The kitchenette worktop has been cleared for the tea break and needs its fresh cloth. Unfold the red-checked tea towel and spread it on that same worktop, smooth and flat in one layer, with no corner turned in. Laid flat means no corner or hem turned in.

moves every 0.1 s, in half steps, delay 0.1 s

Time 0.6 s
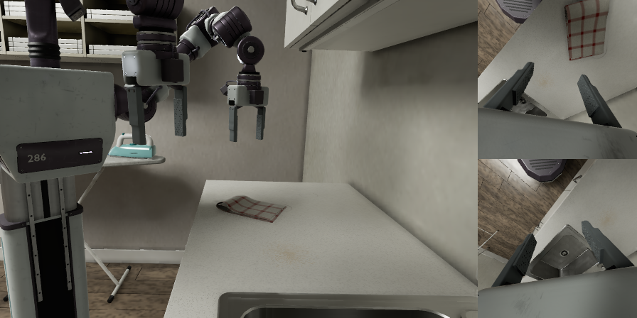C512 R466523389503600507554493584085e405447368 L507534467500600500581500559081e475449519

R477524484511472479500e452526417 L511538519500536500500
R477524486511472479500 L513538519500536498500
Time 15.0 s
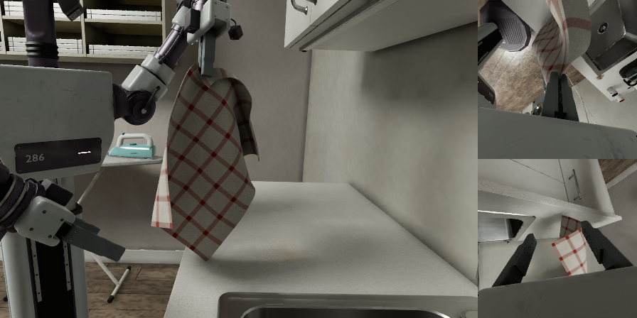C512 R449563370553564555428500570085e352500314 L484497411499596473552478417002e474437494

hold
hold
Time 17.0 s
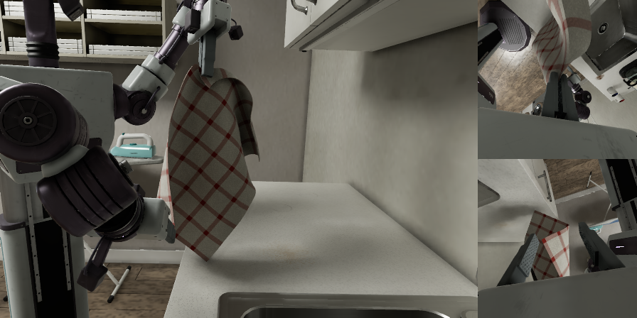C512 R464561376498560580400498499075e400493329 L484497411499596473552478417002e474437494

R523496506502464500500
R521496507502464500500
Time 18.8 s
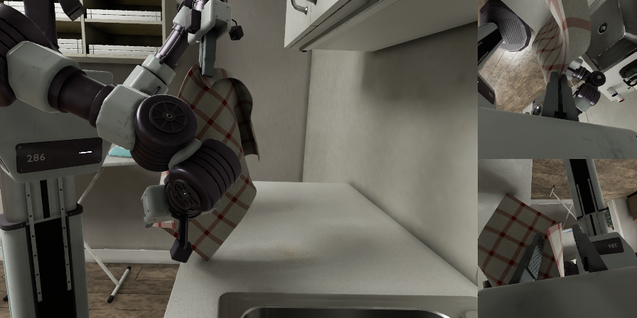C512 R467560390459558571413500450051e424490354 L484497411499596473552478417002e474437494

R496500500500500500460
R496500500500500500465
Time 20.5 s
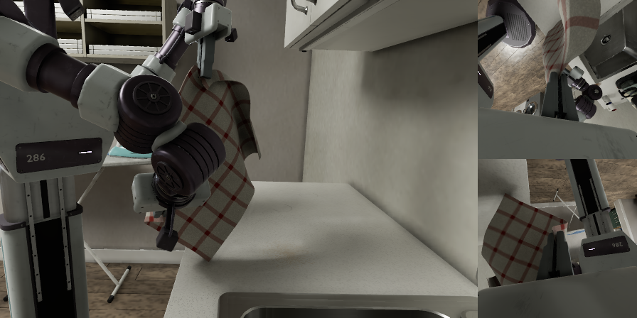C512 R464556390465562570410497457002e418483349 L482497419497597477566485426002e473438498

R480470497488518499500 L485506549513466515500
R480466495488518499500 L485506549513466513500
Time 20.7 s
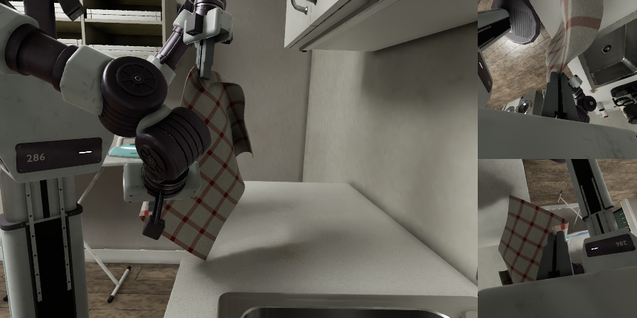C512 R462553390470565569407496463002e414478347 L481498424494598480575491434002e473438501

R480462497490518499500 L483506549513466511500e487500519
R480458499490518499500 L484508551513466511500e485500521
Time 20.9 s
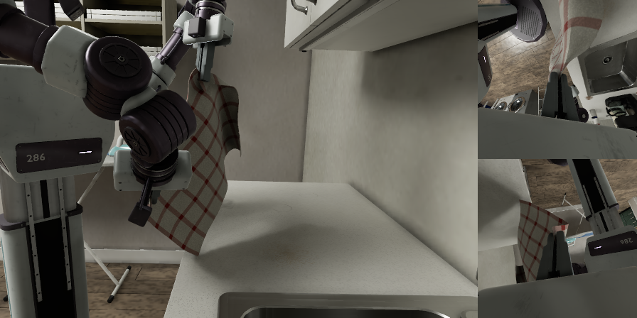C512 R460550389475569568405495470002e409474344 L480499429491598483583498444002e473439503

R480456499490518501500 L484508551513466511500e483498521
R482456499490518499500 L484510551513466511500e481496519
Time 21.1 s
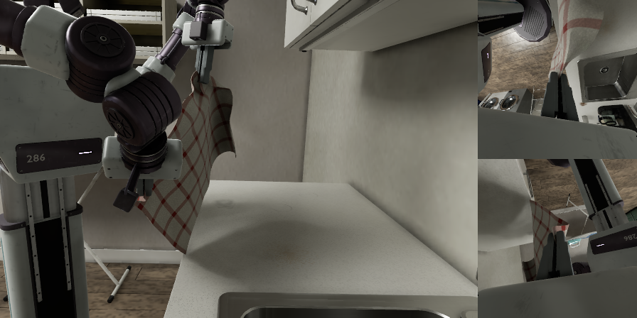C512 R458546389479571567403495476002e404470342 L479500435489598486589504455002e471439506

R484456503492518499500 L485512549515466511500e477494518
R484456507494518498500 L485514549515468509500e479494517
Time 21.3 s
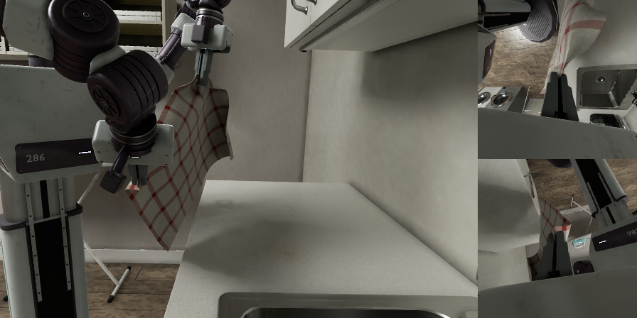C512 R457542389484574565402494483002e399467340 L477501440486598489594509466002e469439509

R487454511494520498500 L483514549515468509500e485500517
R487454513494520498500 L484516551517466507500
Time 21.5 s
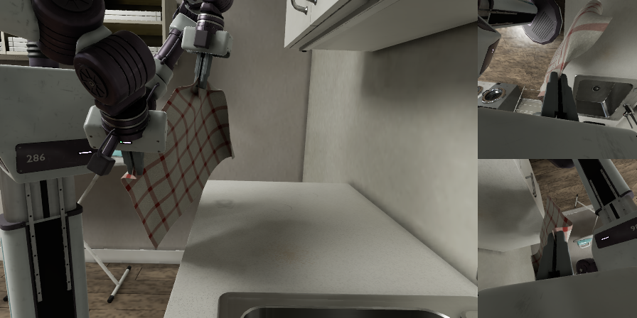C512 R455537390489576564401494490002e394464339 L476502445484598492597514478002e467439512

R487454517494520498500 L484518553517466507500e491502515
R489454519494520496500 L486518551517466507500e485498515
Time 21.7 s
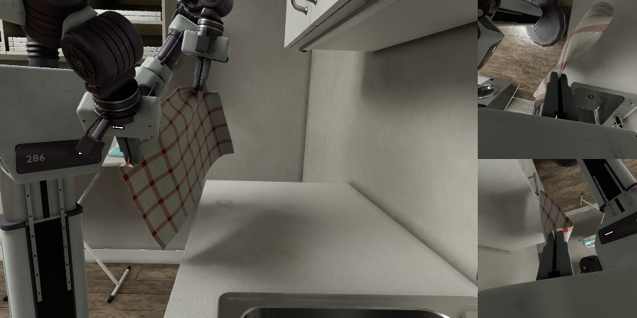C512 R454532391494577563400494497002e390462338 L475504450481598495598518491002e466440515

R490456523494520496500 L486520551517466507500e487500515
R490460527496520498500 L484522551519466507500e485500513
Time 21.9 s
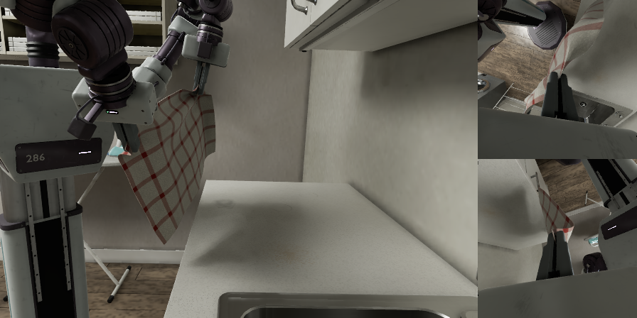C512 R454528393499579561400496505002e386459337 L473506456479598498598521505002e464440517

R492462531496520498500 L484522551519468507500e483498511
R492464533498520496500 L486524551518468505500e487500513
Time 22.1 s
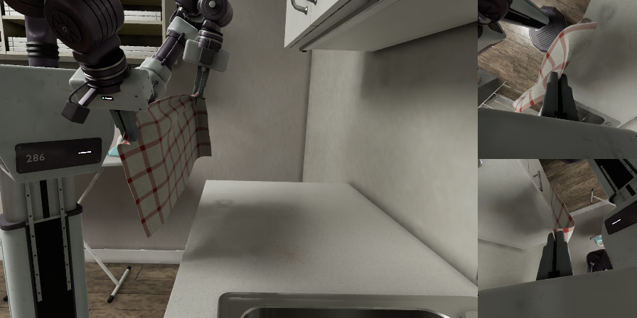C512 R453524396504580559401497512002e383457337 L472509461477597501596523518002e463441520

R494470532498518496500 L487528547516470503500e499508516
R496484530498516496500 L489536543514472503500e501510514
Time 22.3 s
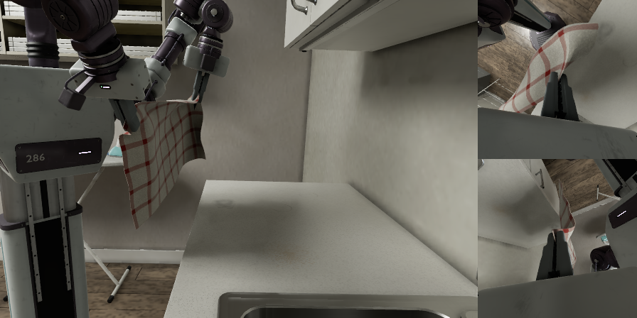C512 R452520399510581557402498519002e380456338 L471512466474596505592523531002e461441522

R502510524498512496500 L496548534512478501500e505514514
R507536514500508498500 L504560524508484499500e521524517
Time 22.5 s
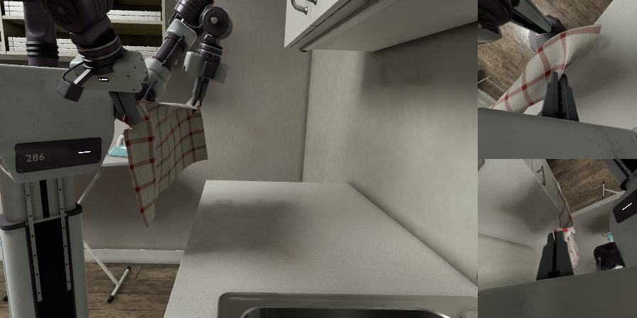C512 R452518403514582556403499525002e379454338 L470515471472596507588523541002e461443524

R518556505502504498500 L515570515504488494500
R530566500502502496500 L527574510499490490500
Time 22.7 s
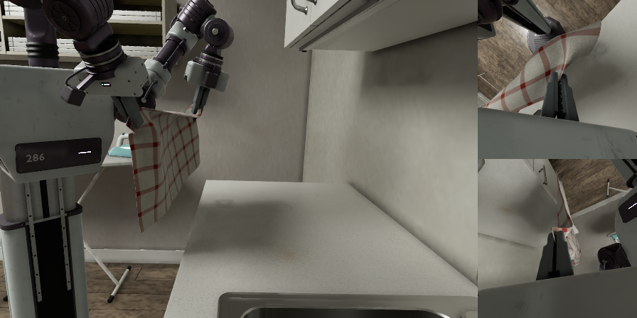C512 R453522405516582555404500528002e381455338 L470521473472596507586522547002e463445526

R546564501502500494500 L541566509499490484500e531534514
R560550502499500492500 L553554512499490480500e512514505
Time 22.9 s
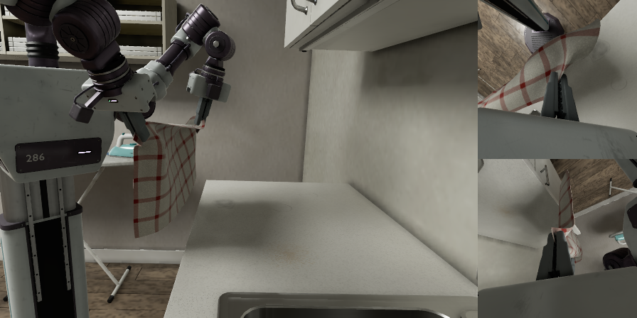C512 R456529406517582555404501529002e385459337 L473529474474596506585520550002e467450529

R572540503499500490500 L563544514496486474500e506510506
R579536505499500490500 L569538515496484472500e511518511
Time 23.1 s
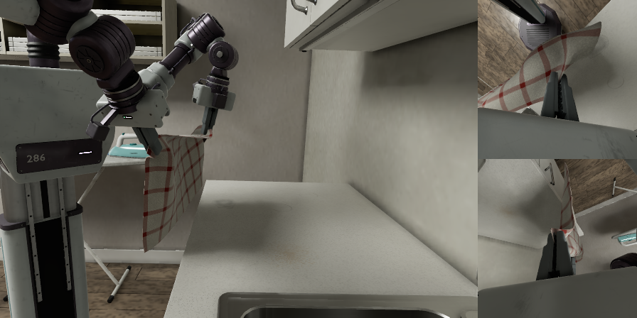C512 R463534406519581555404503528002e391462338 L478535475479598504584516552002e469452530

R579540505499500490500 L571542517498484472500e516520505
R578546503499502490500 L571548515502486474500e518508493
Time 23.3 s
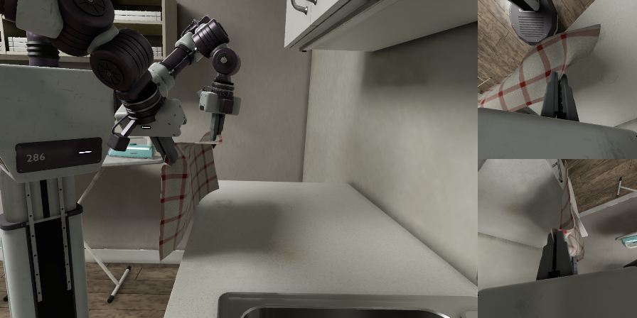C512 R471538407521581555404506528002e398465341 L485540476488599501582509556002e469454531

R574552501499502490500 L567554513504486476500e525508486
R570556499499500490500 L563558514504486476500e535518488
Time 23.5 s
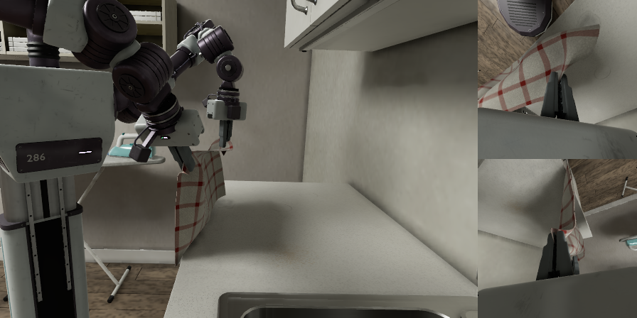C512 R480543409524581554404509528002e404468344 L493545477496600500580503560002e471456531

R566558499499500490500 L561560516504486476500
R568560501499500490500 L561562518504486476500
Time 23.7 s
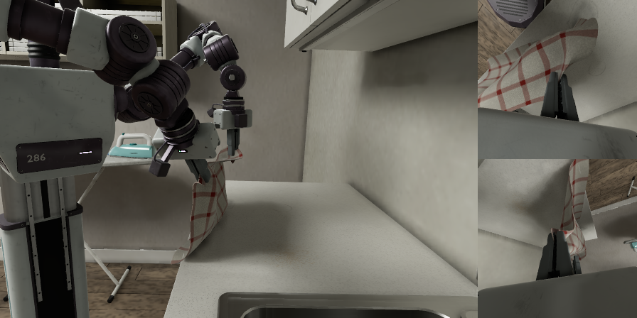C512 R487549409526580554405512528002e410473346 L500551478504600501577496563002e474458530

R568560501499500492500 L561562518506486476500
R568558499497502492500 L561560518506486477500
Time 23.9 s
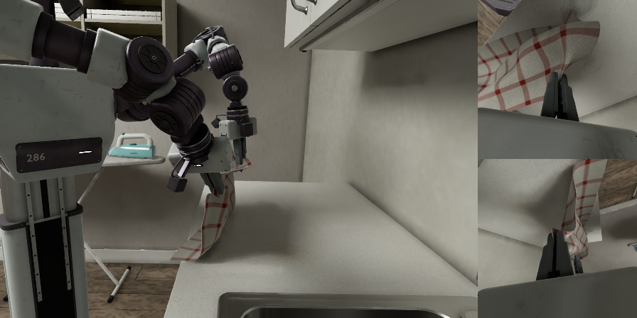C512 R495555410528580554405515528002e416478349 L506558479512599502574490567002e479461530

R568560497497502490500 L561558516508486477500
R568560499497500490500 L561558518510486477500
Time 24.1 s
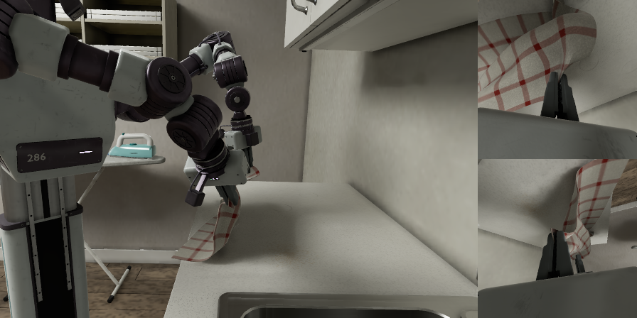C512 R502561411529579553405517528002e422484353 L512564480519598504570484569003e484465528

R570556499497500490500 L563558518510484477500
R570554499497502488500 L563558518512484477500
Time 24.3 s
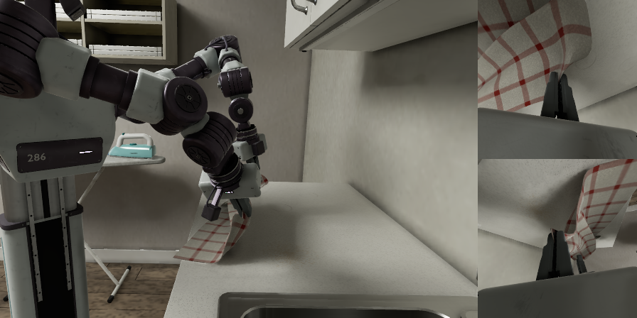C512 R510568412532579553406520527002e427490358 L519571481526596508566477572003e489468524

R570554499499504484500 L564556520513484479500e552540444
R570550497501506480500 L562552520513484479500e550542438
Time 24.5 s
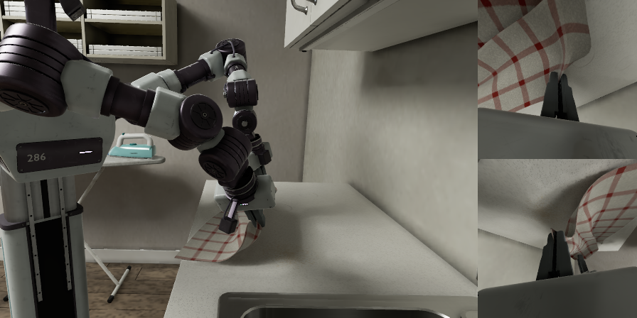C512 R518574413534578552406523527002e431496363 L526577482532594512560469574003e494472519

R570542497500510474500 L559544518513484481500
R568530495500514470510 L555534518515486481510
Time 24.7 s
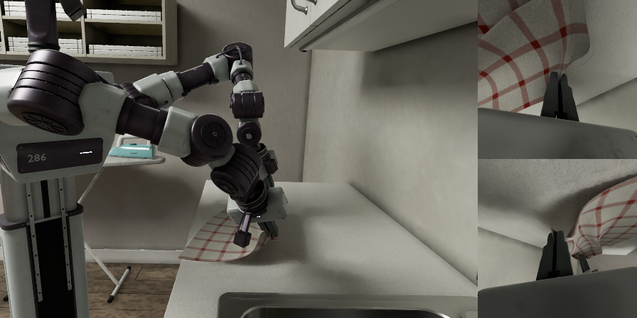C512 R525579414540576552408528529002e434504368 L532583484538591518554463575003e499476514

R562520494502516468507 L551524518515486483506
R556510500502514468517 L547514509511490487516
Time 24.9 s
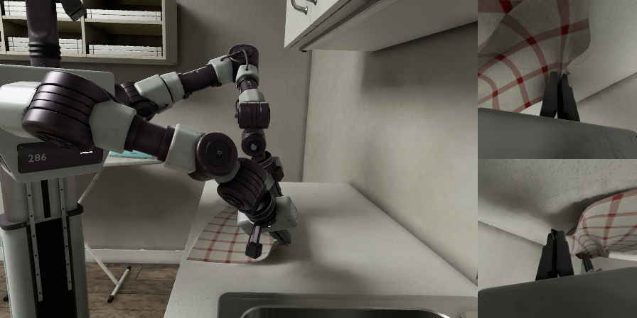C512 R533583414549572549413537533005e435510371 L538587486542587524548456576006e503478507

R548504499500514470500 L541504507507492491500
R538498497500514474520 L535500510506494494524
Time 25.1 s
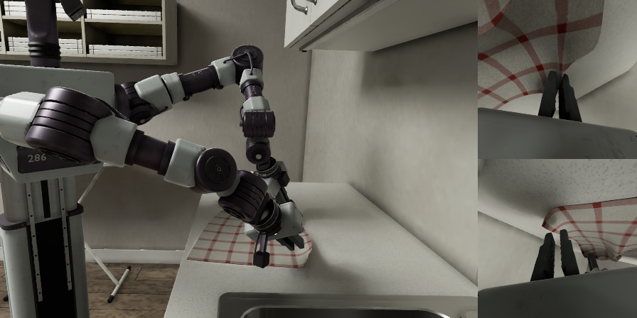C512 R540584413559565547419546538012e435515372 L543589487545584530543450575008e505479501

R528496494499512480500 L525496510
R519494491499508486523 L519492509500500498512
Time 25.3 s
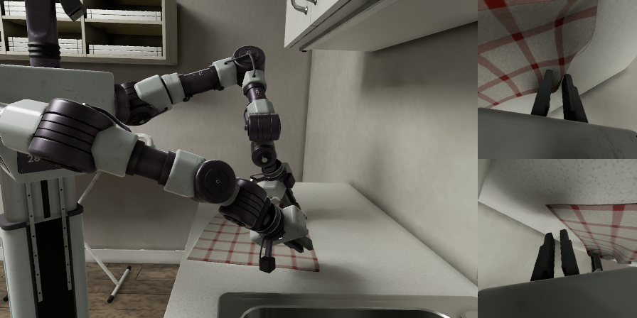C512 R544585413567560544426553541012e435519372 L548589488546582533540448575023e506480498

R513488487499504490500 L515488507
R505484488500502494514 L512482505
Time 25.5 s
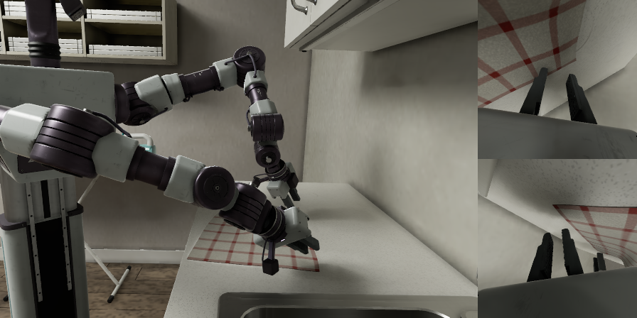C512 R547584412571556542430557543022e435521373 L550589489547582533539447575035e506480499

R499476488500500500500 L508472503
R493468490500498504500 L502464502
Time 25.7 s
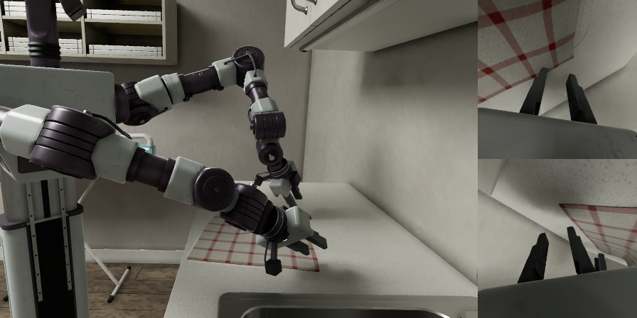C512 R548583410573555541432558544036e435521373 L552587489547582533539448575035e506480501

R489464491500496506500 L498460500
R488468495500496506500 L496464500
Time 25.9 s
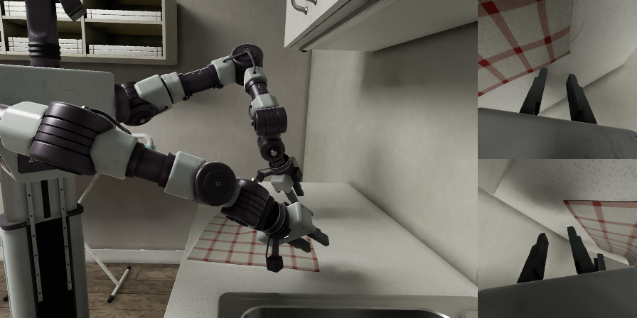C512 R548580409572556542431557544036e435519372 L553584489547582533539448575035e504478502

R490480497500496504500 L498478500
hold
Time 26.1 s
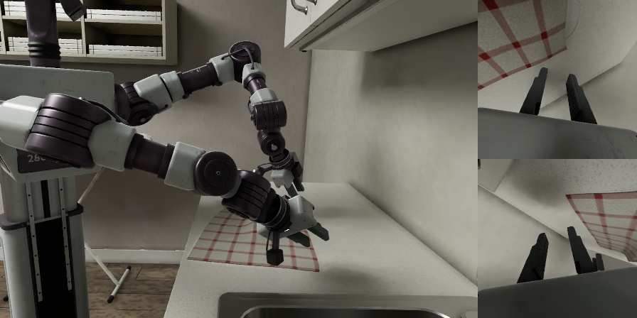C512 R547577409570557543429556543036e435516371 L552580489547582532540448576035e503476503

hold
L498498500
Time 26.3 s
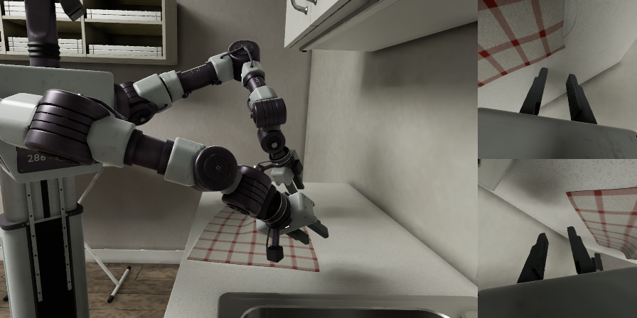C512 R547576409569558544428555542036e435515371 L552579489547582532539448575035e503475503

hold
hold
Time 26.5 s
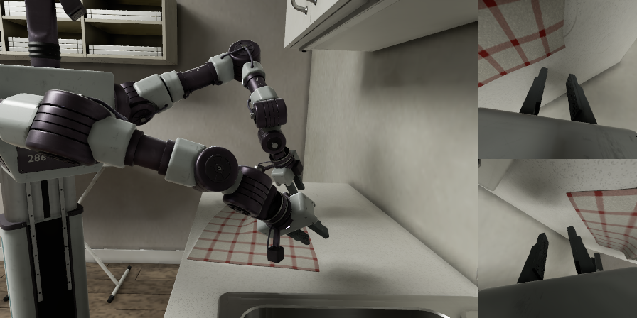C512 R547576409569558544428555542036e435515371 L553579489547582533539448575035e503475503

R492496499 L494494500
R492496499 L494494498
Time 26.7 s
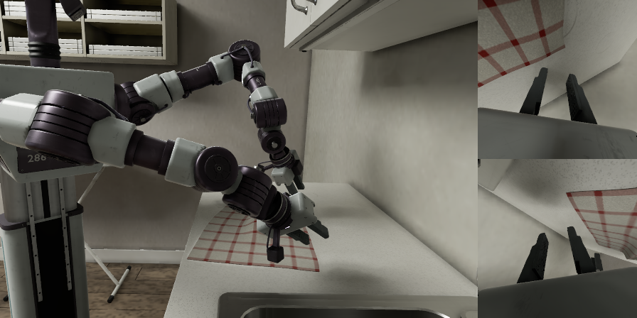C512 R547576409569558544428555542036e435515371 L553579490547582533539448575035e503475503

hold
hold
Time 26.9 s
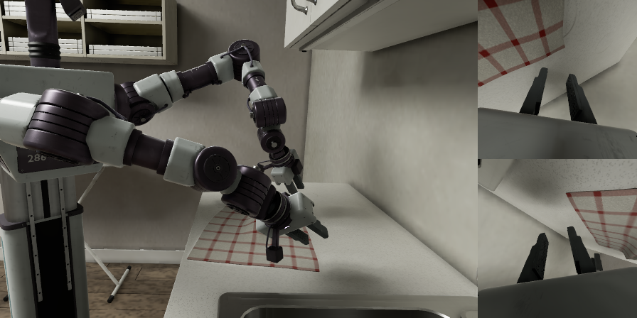C512 R547576408569558544428555542036e435515370 L552579489547582533539448575035e503475503

hold
R484504505492498497495 L494504506500500500497
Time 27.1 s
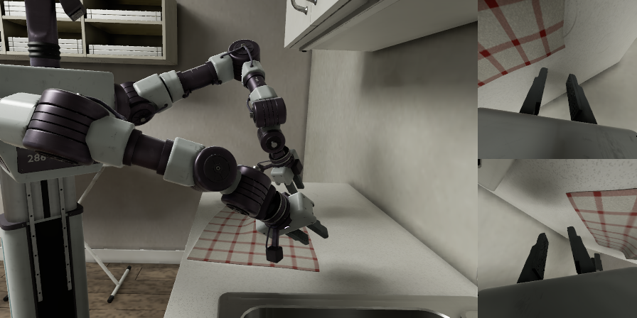C512 R547576408569558544428555542036e435515370 L552579489547582533539447575035e503475503

R472512508482494495487 L493510511500500500489
R463518511473492492500 L489514515
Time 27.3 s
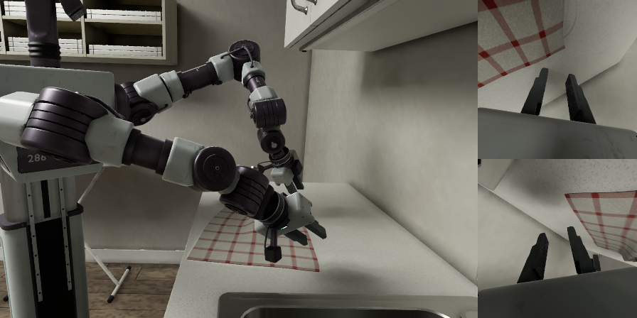C512 R545577409569558542428558539034e435514369 L552580490547582533539448575029e503475504

R459522511469490490485 L489516519500500498490
R455524511467490490500e493494484 L489518521e503514508
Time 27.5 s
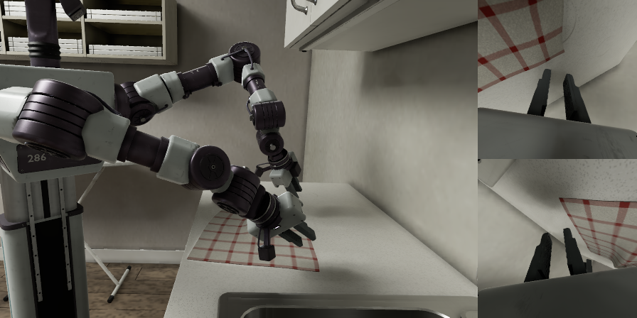C512 R541579410570560538429563530021e434512367 L551582492547582533539448575022e503476505

R453524513465490490490e493504484 L489520519500500500489e503518510
R453524511465488490500e495506490 L489520519
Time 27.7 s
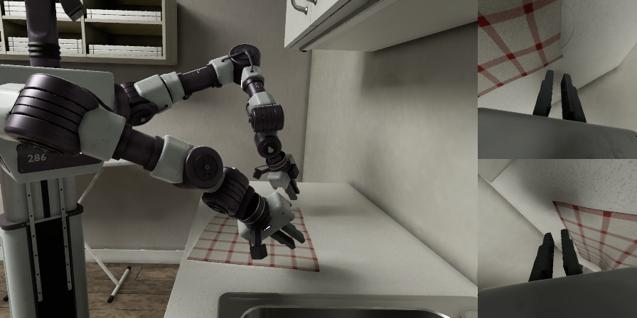C512 R537582411571562533430569520014e433510365 L550584494547582533539447575014e503478506

R455524511465488490489e495508492 L489520519500500500489
R461526511469490492500e500508500 L491522519
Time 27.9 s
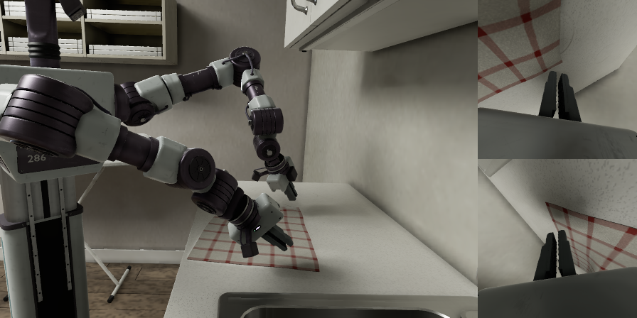C512 R533584412572563528432573507005e432510363 L550586496547582533539447575005e503480508

R467528510476492494500e500518502 L493524517
R480528505484494495500 L497526510
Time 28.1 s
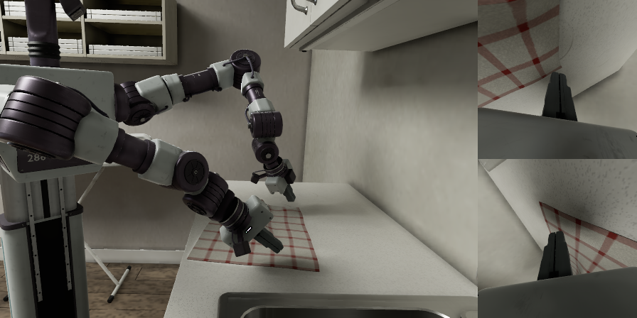C512 R529588413573564524434575497000e432511362 L549589498547582533539447575000e503481509

R490528503490498497500e503532508 L498528504
R498528500e500536506 L500524500
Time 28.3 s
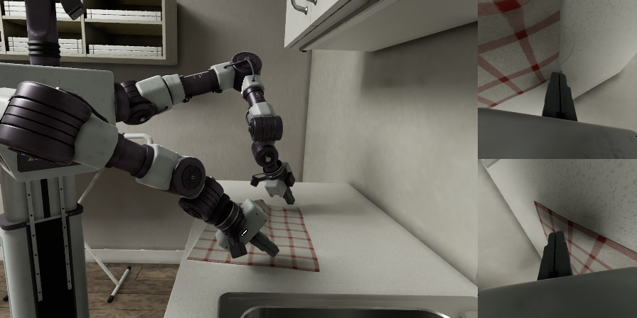C512 R527591414573564522436576492000e431513362 L549592499547582533539447575000e504483510

R504518500e498532504 L506518500
R506510498 L510508499
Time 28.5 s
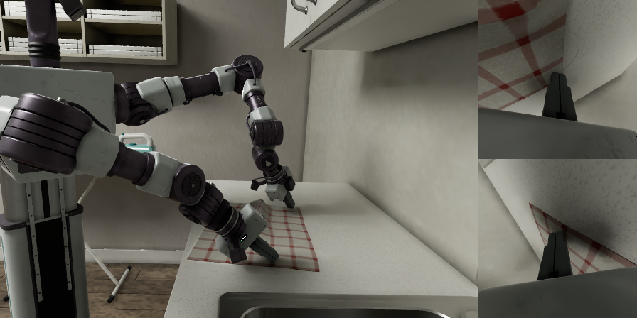C512 R528594414574564521436576491000e431516363 L550595499547582533539447575000e505485509

R508504497 L514504499
R516504497 L524504498
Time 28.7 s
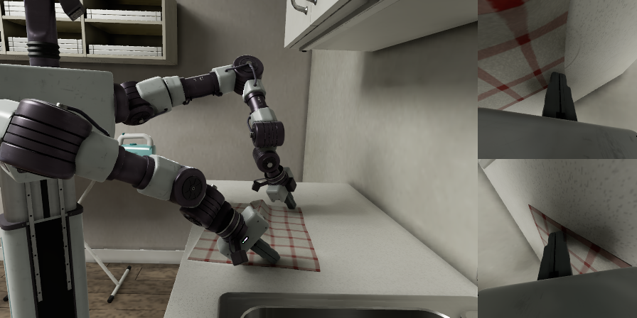C512 R528594414574564521436577491000e431518363 L551595499547582533539447575000e505486508

R520504497 L530504500
R522504496 L534504500
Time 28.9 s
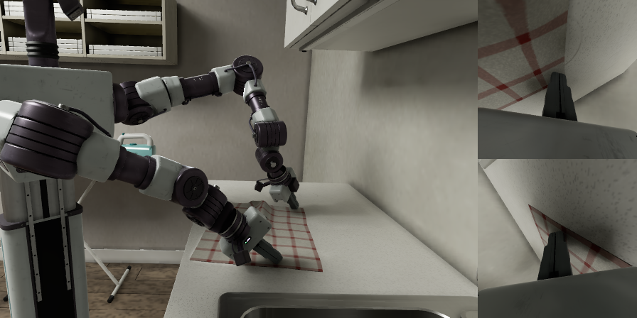C512 R530594413574564521436577491000e432519364 L554595498547582533539447575000e506486508

R522504496 L534504500
R522504494 L532504500
